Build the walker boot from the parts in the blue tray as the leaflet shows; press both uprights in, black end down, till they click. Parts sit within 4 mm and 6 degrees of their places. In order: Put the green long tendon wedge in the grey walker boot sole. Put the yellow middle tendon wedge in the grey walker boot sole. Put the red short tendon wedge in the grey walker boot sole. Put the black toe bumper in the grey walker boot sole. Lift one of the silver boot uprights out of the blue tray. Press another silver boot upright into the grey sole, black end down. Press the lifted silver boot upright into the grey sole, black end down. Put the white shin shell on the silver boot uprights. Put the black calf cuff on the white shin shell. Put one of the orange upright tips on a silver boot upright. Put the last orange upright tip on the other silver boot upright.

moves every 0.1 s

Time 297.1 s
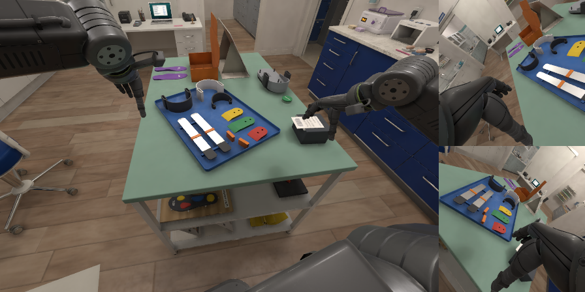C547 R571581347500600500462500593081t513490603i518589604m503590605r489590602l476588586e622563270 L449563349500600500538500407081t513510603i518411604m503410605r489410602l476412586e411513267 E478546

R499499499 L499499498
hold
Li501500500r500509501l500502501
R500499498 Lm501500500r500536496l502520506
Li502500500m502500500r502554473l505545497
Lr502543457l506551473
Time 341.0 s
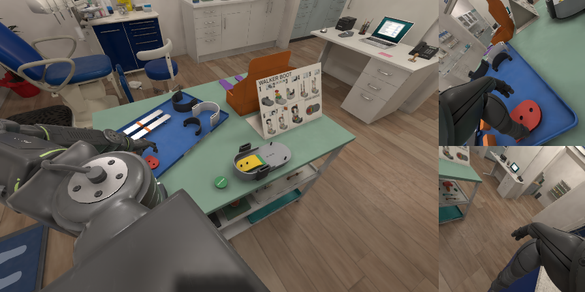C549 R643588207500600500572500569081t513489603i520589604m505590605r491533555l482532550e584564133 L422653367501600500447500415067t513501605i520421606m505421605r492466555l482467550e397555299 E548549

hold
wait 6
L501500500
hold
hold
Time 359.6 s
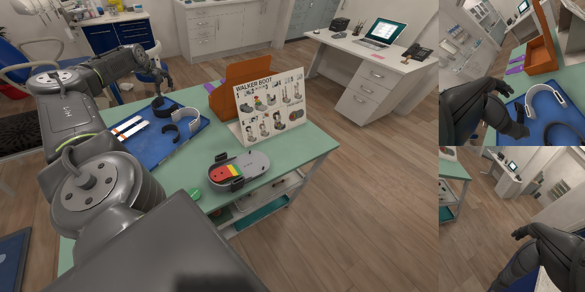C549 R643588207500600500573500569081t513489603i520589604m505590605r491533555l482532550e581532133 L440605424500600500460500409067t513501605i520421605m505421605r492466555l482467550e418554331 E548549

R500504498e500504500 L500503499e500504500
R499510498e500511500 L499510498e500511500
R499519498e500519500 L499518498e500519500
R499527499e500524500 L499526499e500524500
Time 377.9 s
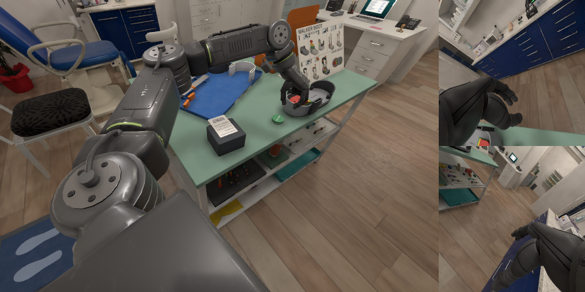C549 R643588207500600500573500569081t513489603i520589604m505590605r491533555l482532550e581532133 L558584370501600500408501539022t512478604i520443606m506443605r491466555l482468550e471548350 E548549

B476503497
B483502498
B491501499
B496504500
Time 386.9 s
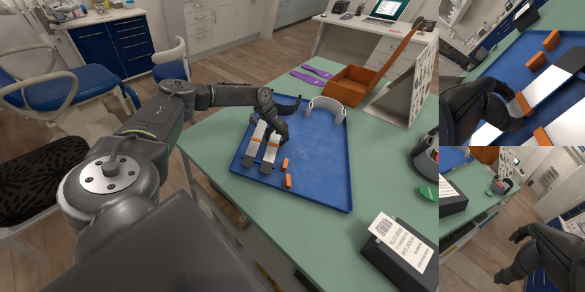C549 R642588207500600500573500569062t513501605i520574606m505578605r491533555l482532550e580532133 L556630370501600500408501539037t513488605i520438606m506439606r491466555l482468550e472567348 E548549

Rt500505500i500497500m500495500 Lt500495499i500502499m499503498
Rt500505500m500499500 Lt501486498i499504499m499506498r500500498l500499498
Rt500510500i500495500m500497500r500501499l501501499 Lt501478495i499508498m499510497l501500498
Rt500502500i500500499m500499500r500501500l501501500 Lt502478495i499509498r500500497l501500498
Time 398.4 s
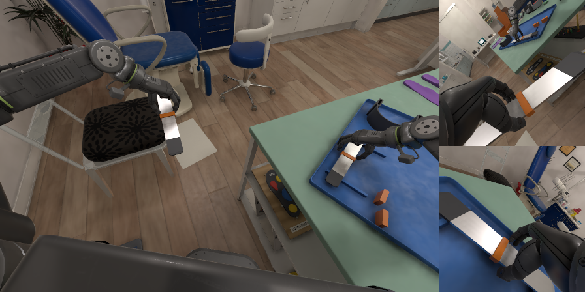C554 R616629337501600500428500569051t513508605i520571605m505571605r492533556l482533550e624573250 L459595354501600501404501471035t514487605i519440605m506440606r492464547l482465543e389551291 E508554

Rt500512500i500488500m500488500
Rt500511500i500488500m500488500
Rt500497500i500488500m500491500
Rt500507498i500498499m500497498r500500499l500500499
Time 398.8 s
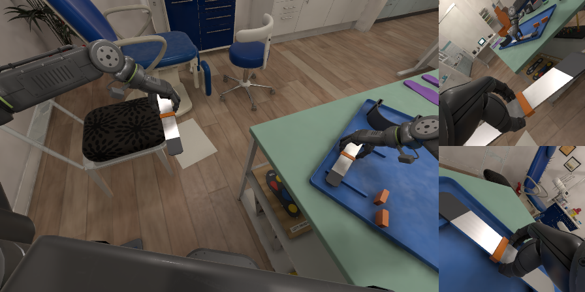C554 R616628337501600500428500569036t513512605i520561606m505561606r492533556l482533550e624573250 L459595354501600501404501471035t513487605i519440605m506440606r492464547l482465543e389551291 E508554

Rt501518496i499496498m500496497r500500498l500500498
Rt502527494i499496498m500495497r500500497
Rt502523495i499493498m500492497l501500498
Ri499489498m499488497r500500498l501500498
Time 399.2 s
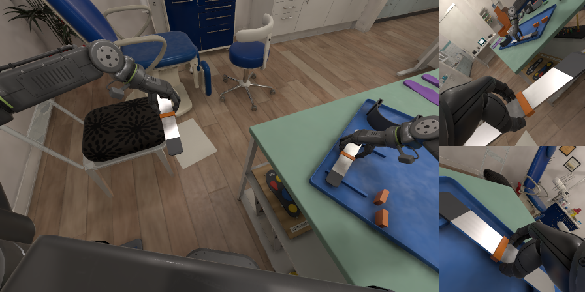C554 R616629337501600500428500569035t513516604i520563605m506563605r492533553l482533548e624573250 L459595354501600501404501471035t513487605i519440605m506440606r492464547l482465543e389551291 E508554

Ri499488498r500500498
Rr500500498l500500498 Lt500477495i500511497
hold
Rt502522495r500500498l500500498
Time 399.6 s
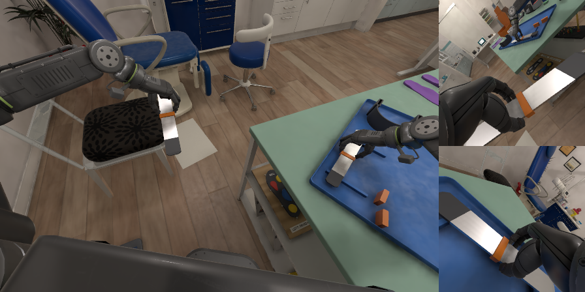C554 R616629337501600500428500569035t512515604i520562605m505562605r492533551l482533546e624573250 L459595354501600501404501471035t512487604i520440605m506440606r492464547l482465543e389551291 E508554

hold
hold
Rr500501498l500501498
R500498499
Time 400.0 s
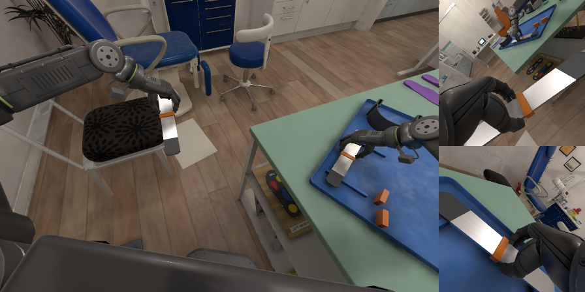C554 R616629337501600500428500569035t512515604i520562605m505562605r492534548l482534544e624573250 L459595354501600501404501471035t512487604i520440605m506440606r492464547l482465543e389551291 E508554

R499496499 L500497499
R498487499 L500488499
R495475500501499499500 L500478498
R482463503506495495500m500489497r500501499l500501500e505485495 L499471498t503478495
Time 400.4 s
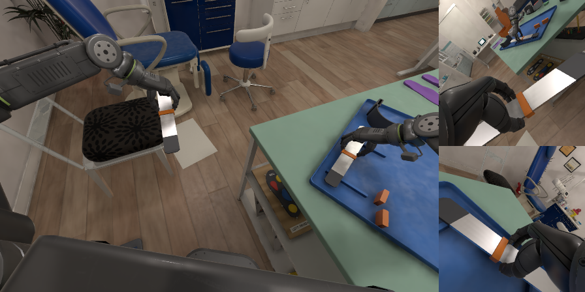C554 R615624337501600501427500569035t513515604i520562605m505562605r492534548l482534543e624572250 L459591354501600501404501471035t512487604i520440605m506440606r492464547l482465543e389550291 E508554

R468454506512491490500e507481492 L499471498
R452449509518487486500 L499479498
R443447511522484484500
R437447512525482483500r499501500
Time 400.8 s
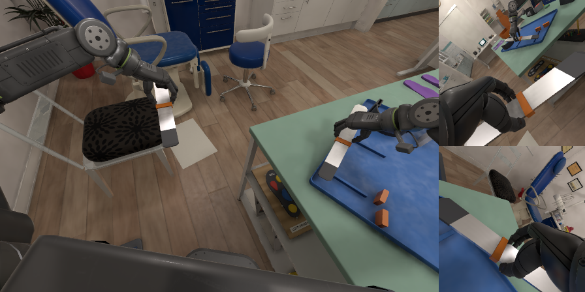C554 R601609341515597521418500558035t513515604i520562605m505562605r492535547l482535543e626567248 L459585354501600501404501471035t513487605i520440605m506440606r492464547l482465543e389548292 E508554

R435447512527482484500
R435448512528482485500
R436448512528482487500
R437449512529481488500
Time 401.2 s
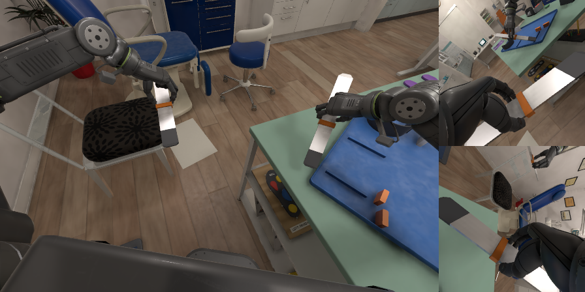C554 R581592347523582552409500540035t513515604i520562605m505562605r491536547l482535543e626566250 L459585354501600501404501471035t513487605i520440605m506440606r492464547l482465543e389548292 E508554

R437448513530481490500
R437449513530482491500
R438449513531482492500
R438450513531482494500
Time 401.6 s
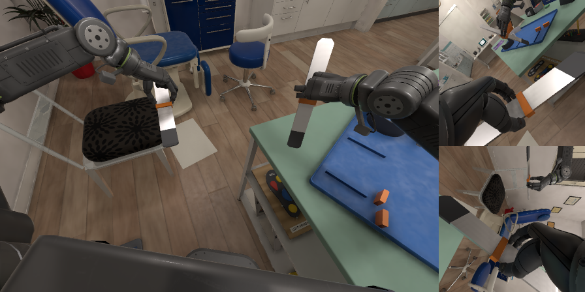C554 R561575352517558580402500521035t513515604i520562605m505562605r491536547l482535543e623568258 L459585354501600501404501471035t513487605i520440605m506440606r492464547l482465543e390548291 E508554

R439450513532481495500
R439450514532482497500
R440451514532482498500
R443453514530483500500
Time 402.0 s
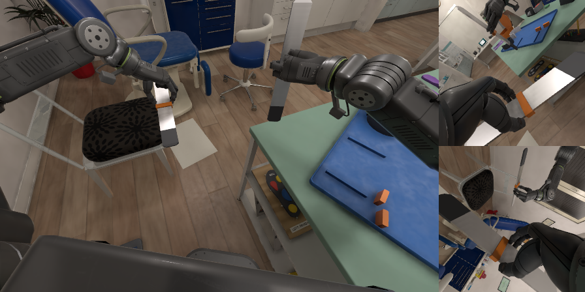C554 R541559358501526596400500501035t514515604i520562605m505562605r491536547l482535543e616571269 L459585354501600501404501471035t513487605i520440605m506440606r492464547l482465543e390548291 E508554

R448457513528484501500
R458465510523487502500 Lt503477495m499511496
R469474507517490502500
R482484504511494501500
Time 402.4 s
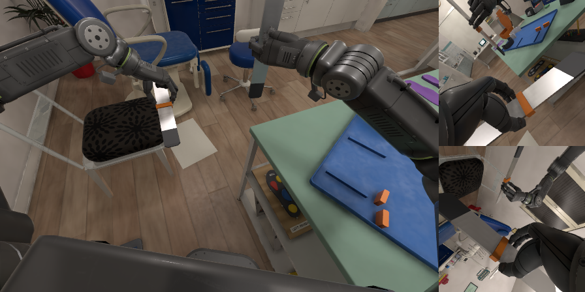C554 R527547361487503599401500487035t514515604i520562605m505562605r491536547l482535543e610572277 L459585354501600501404501471035t514487605i520440605m506440605r492464547l482465543e390548291 E508554

hold
R497496499
hold
hold
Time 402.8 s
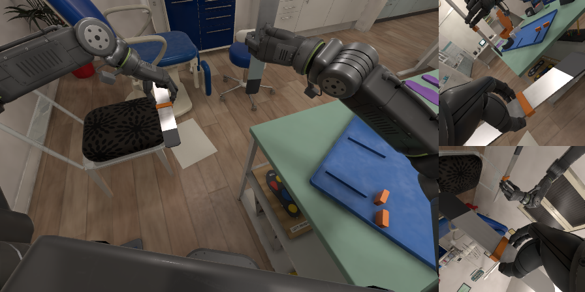C554 R526546362485499599401500485035t514515604i520562605m505562605r491536547l482535543e608572279 L459585354501600501404501471035t514487605i520440605m506440605r492464547l482465543e390548291 E508554

hold
Lt500477495
hold
R501500498 L501498498
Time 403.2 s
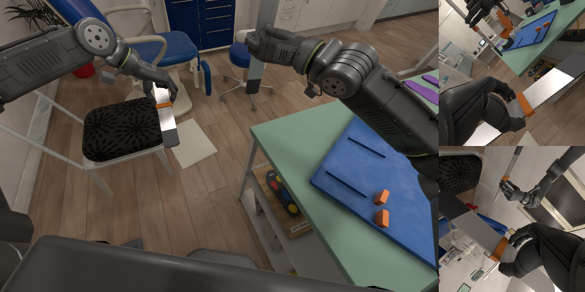C554 R526546362485499599401500485035t514515604i520562605m505562605r491536547l482535543e608572279 L459585354501600501404501471035t513487605i520440605m506440605r492464547l482465543e390548291 E508554

R502500498
hold
R501499498
Rt500522495 L501499499
hold
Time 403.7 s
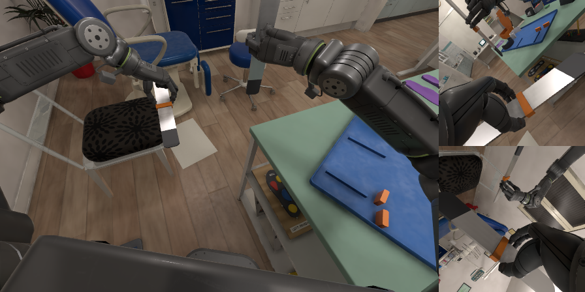C554 R526546362485499599401500485035t513515605i520562605m505562605r491536547l482535543e609572279 L460585354501600501404501471035t513487605i520440605m506440605r492464547l482465543e390548291 E508554

hold
B498499500
B493497501
B486494502
B479491502
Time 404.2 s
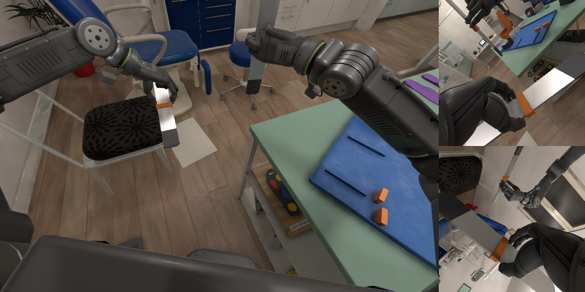C554 R526546361485500599401500485035t513515605i520562605m505562605r491536547l482535543e609572277 L460585353501600500404501471035t513487605i520440605m506440605r492464547l482465543e390548290 E508554

B472488503
B465485503
B458482504
B453479505
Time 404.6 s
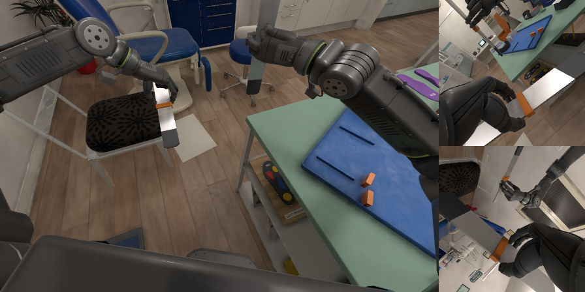C554 R526546361485499599401500485035t513515605i520562605m505562605r491536547l482535543e609572278 L460585353501600501404501471035t513487605i520440605m506440605r492464547l482465543e390548290 E508554

B448477506
B444476506
L501498498 B440474506
B438473506
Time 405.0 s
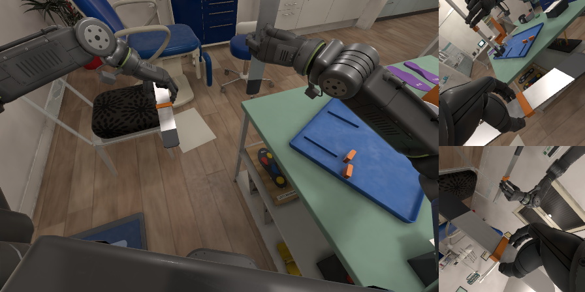C554 R526546362485499599401500485035t513515605i520562605m505562605r491536547l482535543e609572278 L460585353501600501404501471035t513487605i520440605m506440605r492464547l482465543e390548291 E508554

B436472506
B435471507
B434471507
Rt499522495m500490497 B435472507
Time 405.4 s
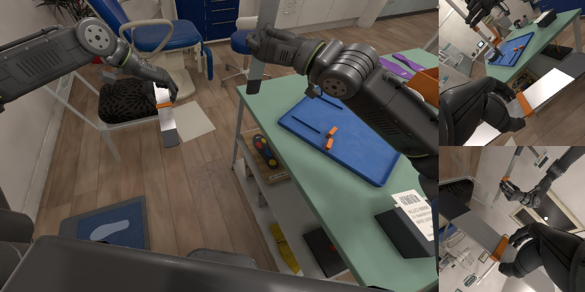C554 R526546362485499599401500485035t513515605i520562605m505562605r491536547l482535543e609572279 L460585353501600501404501471035t513487605i520440605m506440605r492464547l482465543e390548291 E508554

B437473506
B439473506
B442475506
B447477506
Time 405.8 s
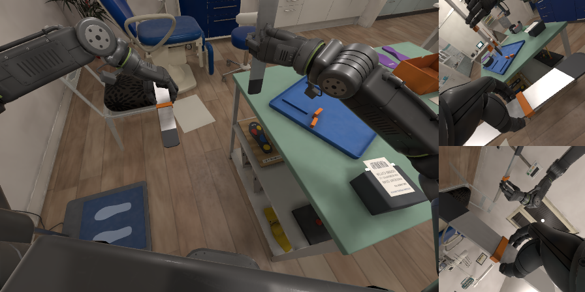C554 R526546362485499599401500485035t512515604i520562605m506562605r491536547l482535543e608572279 L460585354501600501404501471035t513487605i520440605m506440605r492464547l482465543e390548292 E508554

B451479505
B456481504
B462483504
B469486503
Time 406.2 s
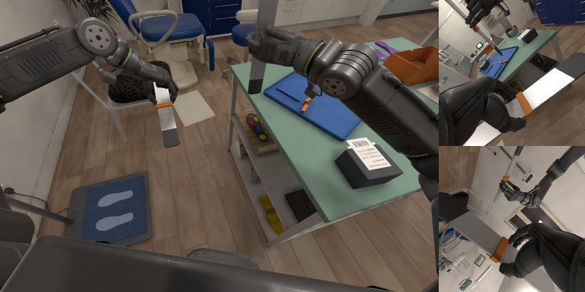C554 R526546362485499599401500485035t512515604i520562605m506562605r491536547l482535543e608572280 L460585354501600501404501471035t513487605i520440605m506440605r492464547l482465543e390548292 E508554

Rt502522495 B476490503
B483493502
B490496501
B496497500
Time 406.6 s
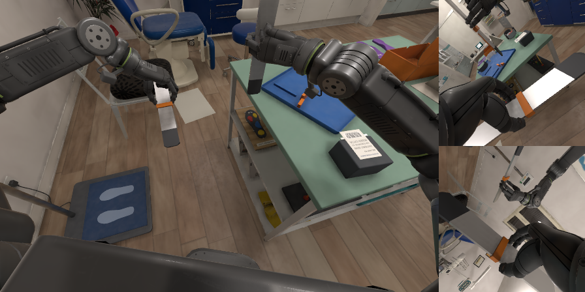C554 R526546362485499599401500485035t513515605i520562605m506562605r491536547l482535543e608572280 L460585354501600501404501471035t513487605i520440605m506440605r492464547l482465543e390548292 E508554

B499493501
B500485502
B499475503
B498466503
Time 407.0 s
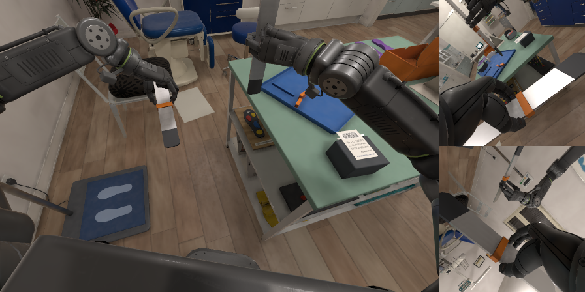C554 R527546362485499599401500485035t513515605i520562605m506562605r491536547l482535543e610572278 L460585353501600500404501471035t513487605i520440605m506440605r492464547l482465543e391548291 E508554

B498458504
B498451505
B497445506
B496440507
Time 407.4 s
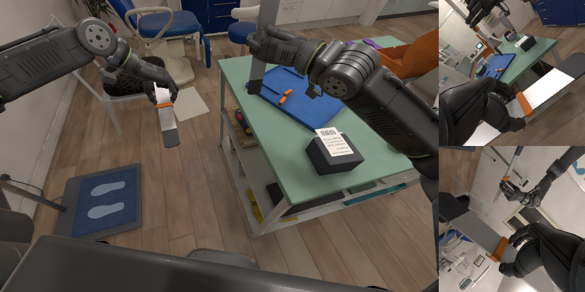C554 R526546362485499599401500485035t513515605i520562605m506562605r491536547l482535543e609572278 L460585354501600501404501471035t513487605i520440605m506440605r492464547l482465543e390548291 E508554

B497436507
B497432507
B496431507
B496430508
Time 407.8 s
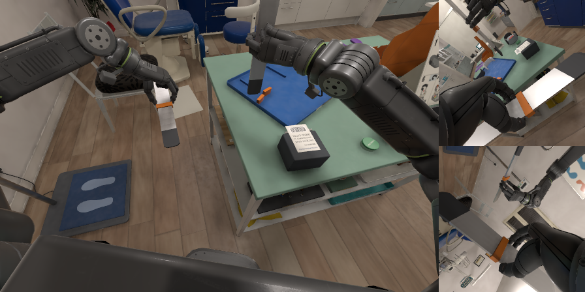C554 R526546362485499599401500485035t513515605i520562605m506562605r491536547l482535543e609572278 L460585354501600501404501471035t513487605i520440605m506440605r492464547l482465543e390548291 E508554

B497431508
B497433507
B496437506
B497441506
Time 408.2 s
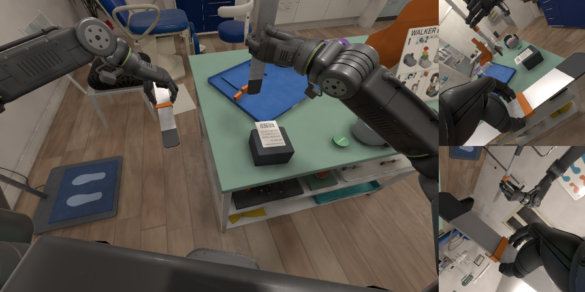C554 R526546362485499599401500485035t513515605i520562605m506562605r491536547l482535543e608572279 L459585354501600501404501471035t513487605i520440605m506440605r492464547l482465543e389548291 E508554

B497447506
B497453506
B498460505
B499469503
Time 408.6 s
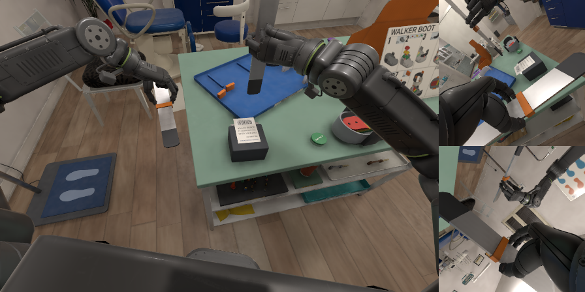C554 R526546362485499599401500485035t513515605i520562605m506562605r491536547l482535543e608572279 L459585354500600501404501471035t513487605i520440605m506440605r492464547l482465543e389548292 E508554

Rt502522495 B499478502
B499487501
B500494501
B501494501
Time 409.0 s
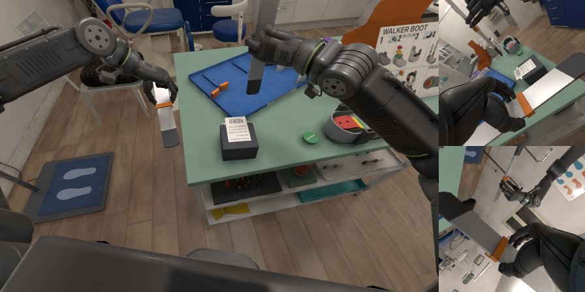C554 R526546362485499599401500485035t513515605i520562605m506562605r491536547l482535543e608572279 L459585354500600501404501471035t513487605i520440605m506440605r492464547l482465543e389548291 E508554

B503486502
B506476502
B509467503
B511459504
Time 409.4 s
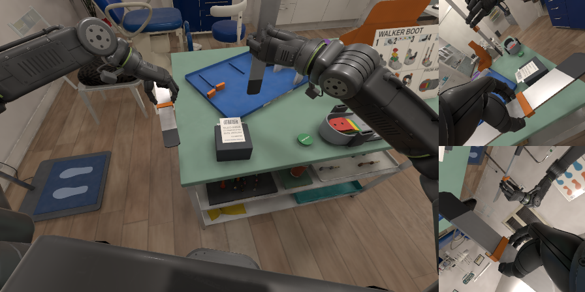C554 R527546362485499599401500485035t514515605i520562605m506562605r491536547l482535543e610572278 L460585354501600501404501471035t513487605i520440605m506440605r492464547l482465543e391548292 E508554

B512452505
B513446506
B515441506
B516437507
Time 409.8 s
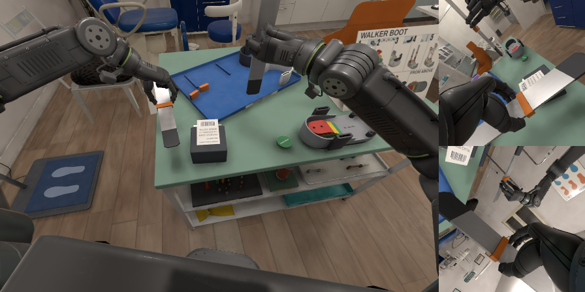C554 R526546362485499599401500485035t514515605i520562605m506562605r491536547l482535543e609572279 L460585354501600501404501471035t513487605i520440605m506440605r492464547l482465543e391548292 E508554

B517434507
B517432507
B517433507
Lt502477495i498511497m500510497 B517434507
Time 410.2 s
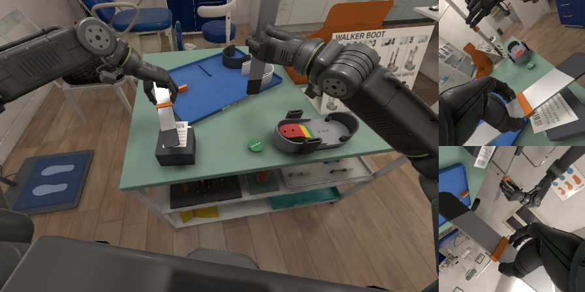C554 R526546362485499599401500485035t514515605i520562605m506562605r491536547l482535543e608572279 L459585354501600501404501471035t513487605i520440605m506440605r492464547l482465543e389548291 E508554

B516437506
B515441506
B514446506
B512452505
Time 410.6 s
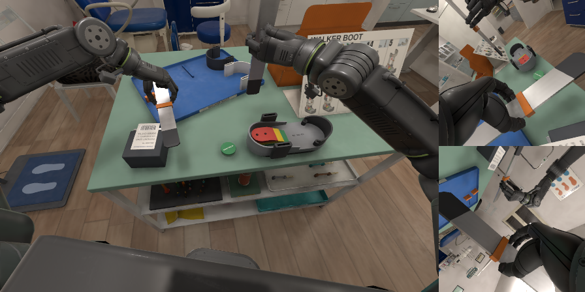C554 R526546362485499599401500485035t514515605i520562605m506562605r491536547l482535543e608572279 L459585354500600501404501471035t513487605i519440605m506440605r492464547l482465543e389548291 E508554

B510459504
B508467503
B506475503
B504485502
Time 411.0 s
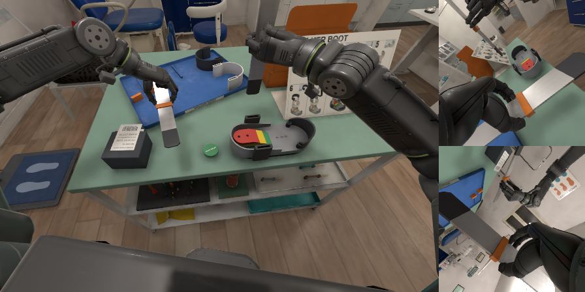C554 R526546362485499599401500485035t514515605i520562605m506562605r491536547l482535543e607572279 L459585353500600501404501471035t513487605i519440605m506440605r492464547l482465543e389548291 E508554

B502494501
hold
hold
hold
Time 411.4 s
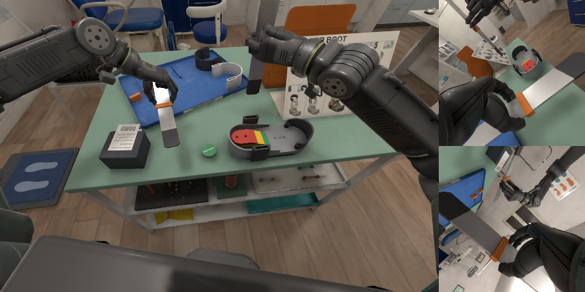C554 R526546362485499599401500485035t514515605i520562605m506562605r491536547l482535543e609572279 L460585353501600501404501471035t513487605i519440605m506440605r492464547l482465543e390548291 E508554

hold
hold
hold
hold
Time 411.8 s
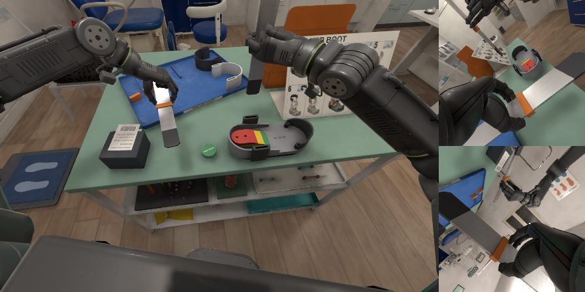C554 R526546362485499599401500485035t514515605i520562605m506562605r491536547l482535543e608572279 L460585354501600501404501471035t513487605i519440605m506440605r492464547l482465543e389548291 E508554

hold
R502510499
R505522499
R508537500500500499500
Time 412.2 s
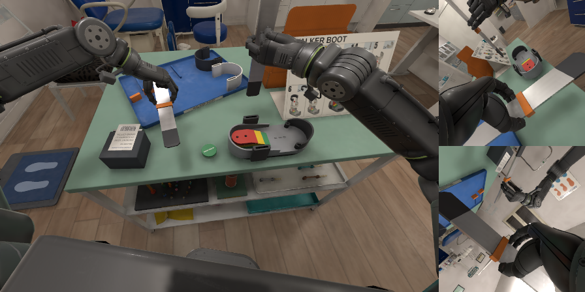C554 R526549362485499599401500485035t514515605i520562605m506562605r491536547l482535543e609573278 L460585354501600501404501471035t513487605i519440605m506440605r492464547l482465543e390548291 E508554

R509545501499500499500
R507543501
R505537500
R503529499
